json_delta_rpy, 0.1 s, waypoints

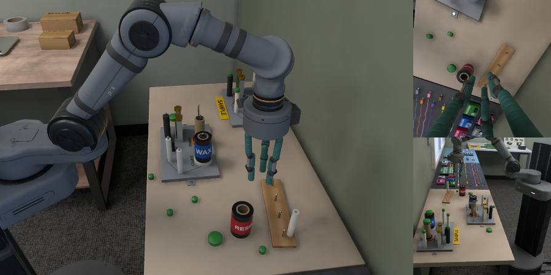R 483 -394 160, 1 -5 -100, 86 51 -2, 34. Base. Camera 11 -723 718, 52 58 -62, 75 -66 0

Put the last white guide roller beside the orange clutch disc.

{"arm": {"position": {"x": 12.6, "y": -91.3, "z": 0.0}, "rotation": {"roll": -1.2, "pitch": 0.0, "yaw": 14.4}}, "base": {"forward": -0.2, "left": 0.1, "turn_left": 0.0}}
